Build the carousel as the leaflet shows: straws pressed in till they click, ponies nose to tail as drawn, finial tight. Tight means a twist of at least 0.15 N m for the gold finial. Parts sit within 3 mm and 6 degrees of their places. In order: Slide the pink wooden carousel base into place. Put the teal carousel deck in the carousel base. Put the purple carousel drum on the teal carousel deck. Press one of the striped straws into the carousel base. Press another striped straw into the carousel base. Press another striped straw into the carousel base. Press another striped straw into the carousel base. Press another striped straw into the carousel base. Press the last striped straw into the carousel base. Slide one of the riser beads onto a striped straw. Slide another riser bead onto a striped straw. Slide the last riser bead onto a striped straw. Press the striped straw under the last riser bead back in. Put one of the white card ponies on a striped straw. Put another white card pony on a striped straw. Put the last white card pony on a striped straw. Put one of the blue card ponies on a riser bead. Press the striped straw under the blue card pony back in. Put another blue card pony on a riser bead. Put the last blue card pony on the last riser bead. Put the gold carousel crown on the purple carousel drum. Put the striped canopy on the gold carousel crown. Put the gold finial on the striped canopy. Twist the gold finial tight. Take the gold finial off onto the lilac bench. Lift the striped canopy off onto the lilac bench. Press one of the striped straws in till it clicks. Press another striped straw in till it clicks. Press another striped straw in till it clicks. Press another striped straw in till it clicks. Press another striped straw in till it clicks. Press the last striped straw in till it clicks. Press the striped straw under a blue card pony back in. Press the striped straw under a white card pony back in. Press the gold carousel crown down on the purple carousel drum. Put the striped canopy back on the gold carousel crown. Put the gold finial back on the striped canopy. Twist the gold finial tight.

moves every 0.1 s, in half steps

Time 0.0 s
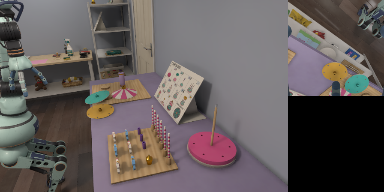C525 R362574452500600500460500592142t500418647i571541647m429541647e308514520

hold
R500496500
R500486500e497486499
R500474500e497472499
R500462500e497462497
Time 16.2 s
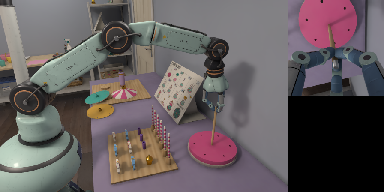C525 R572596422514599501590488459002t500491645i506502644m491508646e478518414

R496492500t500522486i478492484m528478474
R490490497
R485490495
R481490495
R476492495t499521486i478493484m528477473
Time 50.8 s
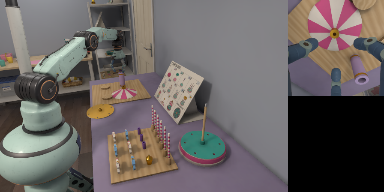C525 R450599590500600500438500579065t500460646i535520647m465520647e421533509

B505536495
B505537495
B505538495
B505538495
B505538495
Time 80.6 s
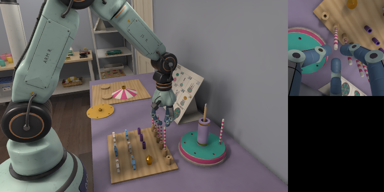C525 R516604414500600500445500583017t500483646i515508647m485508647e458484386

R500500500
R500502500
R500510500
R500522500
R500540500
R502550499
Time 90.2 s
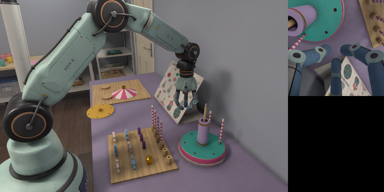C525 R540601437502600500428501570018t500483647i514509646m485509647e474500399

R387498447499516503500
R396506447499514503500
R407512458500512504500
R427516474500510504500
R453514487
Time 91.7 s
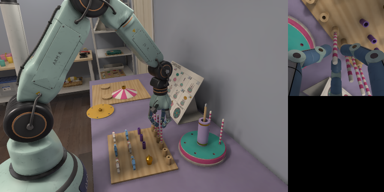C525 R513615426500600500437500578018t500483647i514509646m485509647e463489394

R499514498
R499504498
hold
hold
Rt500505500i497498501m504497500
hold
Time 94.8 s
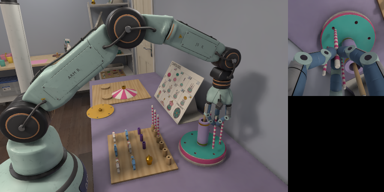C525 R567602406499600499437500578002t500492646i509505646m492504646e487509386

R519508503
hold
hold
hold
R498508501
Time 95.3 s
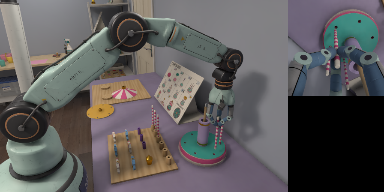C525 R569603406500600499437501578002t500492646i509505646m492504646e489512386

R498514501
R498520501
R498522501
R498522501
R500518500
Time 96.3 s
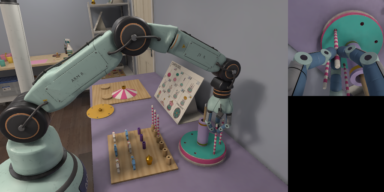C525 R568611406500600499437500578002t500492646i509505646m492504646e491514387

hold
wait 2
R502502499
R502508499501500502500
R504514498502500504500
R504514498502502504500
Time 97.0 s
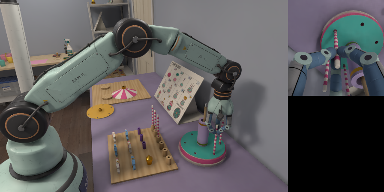C525 R569613406499600500437499578002t500492646i509505646m492504646e492516387

R504514498
R502514499501500502500
R500514500
R500514500
R498516501
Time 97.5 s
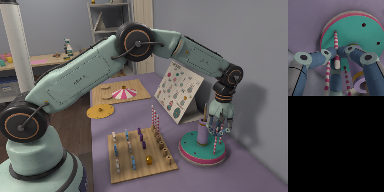C525 R569615406497600501437498578001t500492646i508505646m492504646e493519387

R498518501
hold
R499518503
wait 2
R503502501500500500500t500514492i482490488m518490488
Rt500505498i494496497m506496497
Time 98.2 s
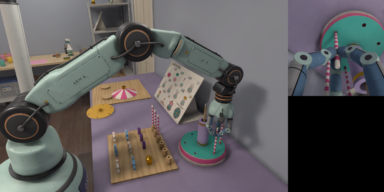C525 R569616406498600501437498578002t500492646i509505646m493504646e493519387

Rt500499500i501500500m499500500
Rt500497500i502501500m497501500
Rt500495500i503502500m496502500
Rt500492500i505503500m494504500
Ri505503499
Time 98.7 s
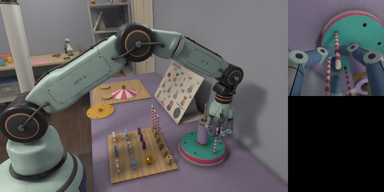C525 R569616406498600501437498578014t500485646i513508647m488507646e493519387

Rt500496500i503502500
Ri501501500
R498494501
R498484501
R498460501
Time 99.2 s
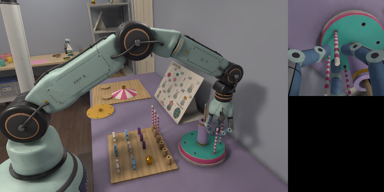C525 R569614406498600501437498578019t500483646i515509646m485509647e493518387

R496438500
R486436497
R470446495499498503500
R439458499499496503500
R408464507498496501500
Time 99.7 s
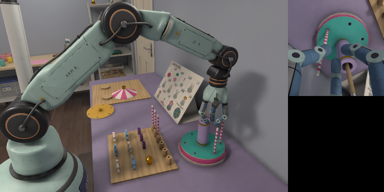C525 R559599406497600500436498577019t500483646i515509646m485509647e485506386

R389478526500496500500
R387492546500494500500
R393504567500494500500
R401512581500494500500
R408518587500494500500
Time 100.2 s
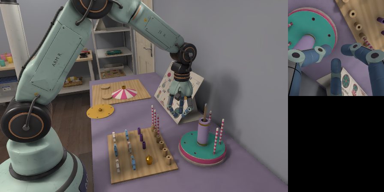C525 R531599422499600500432500573019t500483646i515509646m485509647e467490389

R410522586500494500500
R416522575500496500500
R426520558502498499500
R446516537502498499500
R466510518
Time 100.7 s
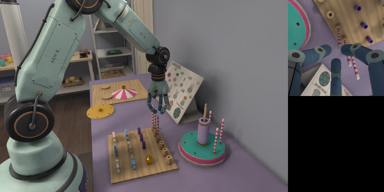C525 R512604437500600500430501571019t500483646i515509646m485509647e458487396

R484506509
hold
hold
hold
R502510499
R503524501
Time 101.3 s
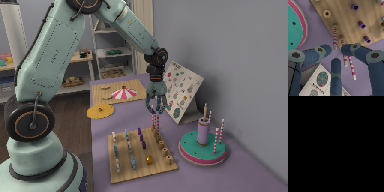C525 R510605438500600500430500571019t500483646i515509646m485509647e458487397

R503542501
R501552502
R500548500
R500532500
R500514500
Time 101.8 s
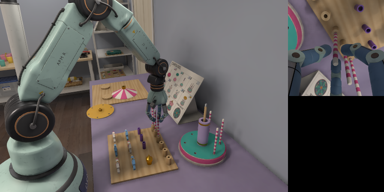C525 R511616438500600500430500571019t500483646i515509646m485509647e463492401

hold
hold
Rt500504500i496498500m504497500
hold
Rt500504500i496498500m504497500
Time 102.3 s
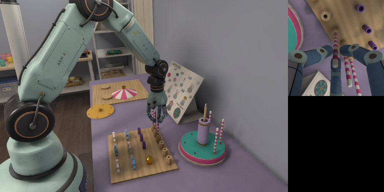C525 R511617438500600500430500571012t500486646i513508646m488507647e463492401

Rt500504500i496497500m505498500
Rt500504500i496497500m505498500
Rt500504500i496497500m505498500
Ri498499500m503498500
Rt500506496i491495494m509495494
Rt500513492i482490488m518490487
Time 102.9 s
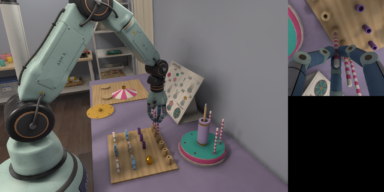C525 R511616438500600500430500571005t500490647i510505647m492505647e463492401

Rt500518489i476486482m524486481
R500498500i477487483m522487483
R500486500
R500472500i478487483
R500454500
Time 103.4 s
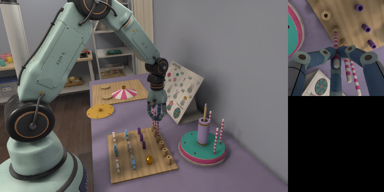C525 R511614438500600500430500571002t500491646i508505646m493504646e462490400

R502442499
R513454501500498500500
R531472502
R562490505498494501500
R591498506498492501500
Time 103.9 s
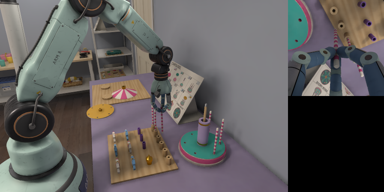C525 R518604439500600500428500570002t500491646i508505646m493504646e462489398

R611500509500488500500
R621498511500488500500
R617496511500490500500
R599496509501492497500
R569498504501494497500
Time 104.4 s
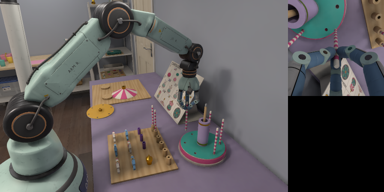C525 R548603441499600499422500563002t500491646i508505646m493504646e479506402

R540500503
R520500501499498498500
Ri479486483m522489484
hold
hold
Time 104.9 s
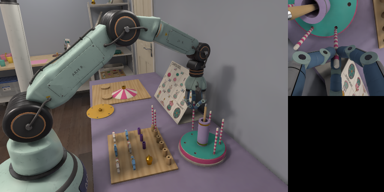C525 R553603442500600499421500561002t500491646i509505646m493504646e482510403

R499506503
R499514503
R501520502
R501524502
R500522500
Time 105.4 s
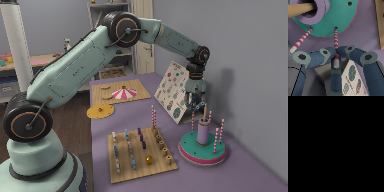C525 R553606442500600499421501561002t500491646i509504646m493504646e483512404

R500518500
R500514500
R500512500
R500512500
R500510500
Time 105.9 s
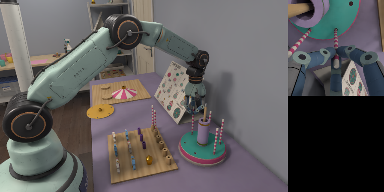C525 R553611442500600499421501561002t500491646i509504646m493504646e484513404

R500506500
hold
hold
R500492500
R500480500
R500470500
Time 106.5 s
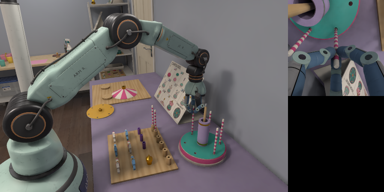C525 R553609442500600499421501561002t500491646i509504646m493504646e483513404

R498470501
R500480500
hold
hold
hold
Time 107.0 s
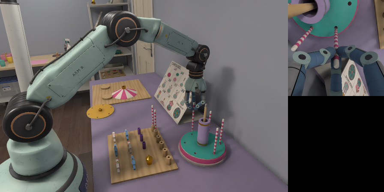C525 R553605442500600499421501561002t500491646i509504646m493504646e482511403

R498510501
R498518501m521488485
R500522500
R500520500
R500516500
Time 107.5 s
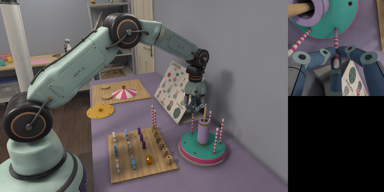C525 R553609442500600499421501561002t500491646i509504646m493504646e483513404

R500512500
R499512498
R499510498
R500506500
hold
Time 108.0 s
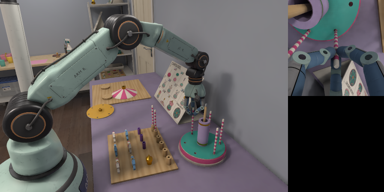C525 R553612442500600499421501561002t500491646i509504646m493504646e484513404

hold
hold
R500504500
R500510500503500501500
R502514499
R501514497
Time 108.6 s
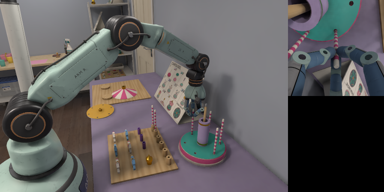C525 R553614442500600500421499561002t500491646i509504646m493504646e484514404

R502514499
R500512500
R500512500
R500514500
R500516500
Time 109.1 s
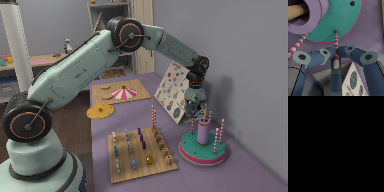C525 R553616442500600500421500561002t500491645i509504645m493504646e485515404

R500516500
R500516500
hold
R500516500
hold
Rt501517489i479486485m520489485
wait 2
R503502501500500500500t500509496i489493494m510494494
Rt500500501i499500500m500500501
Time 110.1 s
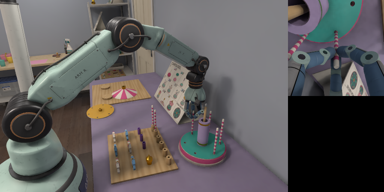C525 R553616442500600500421500561002t500491645i509504646m494504645e485516404

Rt500498500i501501500m498501500
Rt500496500i503502500m497502500
Rt500496499i503502499m496502499
Ri502501499
Rm498501500
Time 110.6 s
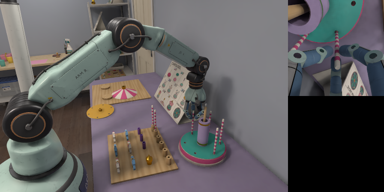C525 R554616442500600501421500561012t500486645i513507645m489506645e485516404

Rm497502500
R498496501t500499501i501501501m497502501
R497488499499500503500t500498501m497502501
R497468499i501501501
R500444500500500500500
R492438501
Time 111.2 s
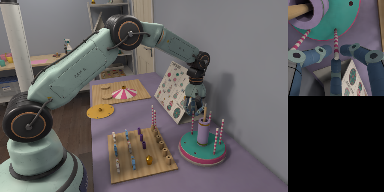C525 R554609442499600500421499561016t500484646i514508646m486508646e484513403

R477454501
R450472505502502499500t500499500
R417484512501502497500
R388492522501502497500
R373500532499504498500
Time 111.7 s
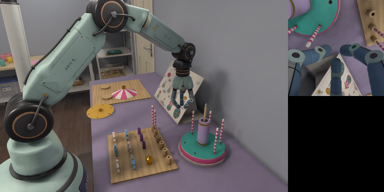C525 R536602445502600501422500562017t500483646i514508646m486508646e471498402

R375506532498504501500
R386508527499504503500
R410508517
R438510508500502504500
R468508502
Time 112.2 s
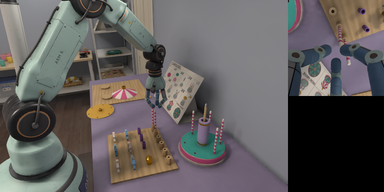C525 R509604450501600501424501564017t500483646i514508646m486508646e458489402

hold
R498502501
hold
R500500500
R502504499
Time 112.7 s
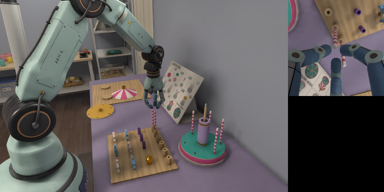C525 R508604451500600500424500565017t500483646i514508646m486508646e458489403

R501514497
R501530497
R501546497
R500548500
R500536500
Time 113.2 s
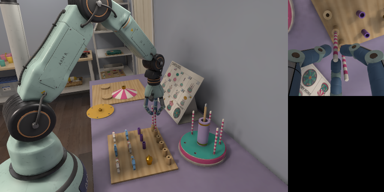C525 R508614450500600500424500565017t500483646i514508646m486508646e461493405

R500520500
R500508500
hold
R500500500
hold
Rt500504500i497498500m503498500
hold
Rt500504500i496498500m504498500
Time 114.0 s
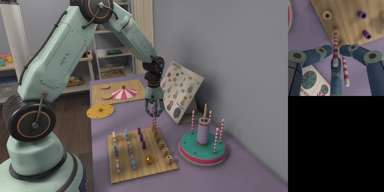C525 R508616450500600500424500565013t500486646i512507646m488507646e462494406

Rt500504500i496498500m504498500
Rt500504500i496498500m504498500
Rt500504500i496498500m504498500
Rt500499500i499500500m500499500
Rt500506496i491495494m509495494
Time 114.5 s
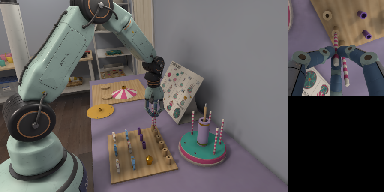C525 R508616450500600500424500565006t500489647i509505647m491505647e462494406

Rt500513492i483490487m517490487
Rt500519489i478487483m523487483
R500492500m522488484
R500480500t500517490
R500462500
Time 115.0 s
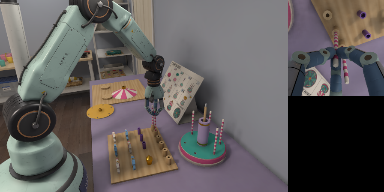C525 R508615450500600500424500565002t500491645i507504645m492504645e461493405

R500446500
R506446493
R515464483498500501500
R533484465
R556496442498498501500
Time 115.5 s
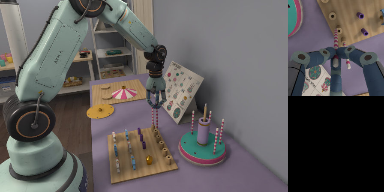C525 R511603446500600500424500565002t500491645i507504645m492504645e459489401

R575500424
R586502413500498500500
R591502407500498500500
R593500406498498501500
R589496410497498499500
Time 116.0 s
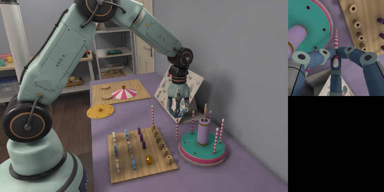C525 R534603423499600500422499563002t500491645i507504645m492504645e470493392

R580496420499498498500
R561498438
R541500457
R521500478499500498500
R508500493i480487485
